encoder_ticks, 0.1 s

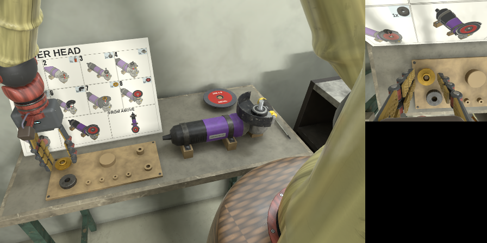R joints -39 33 33 77 0 36 49, 519 398 843, 0 0 -100, -16 -99 0, 52. Torso joints 262. Camera -31 256 1345, 71 -29 -64, -39 -92 -2
1603,2423,2429,2924,2047,2459,2600,52,262

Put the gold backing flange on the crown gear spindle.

1603,2424,2432,2924,2047,2452,2600,52,262
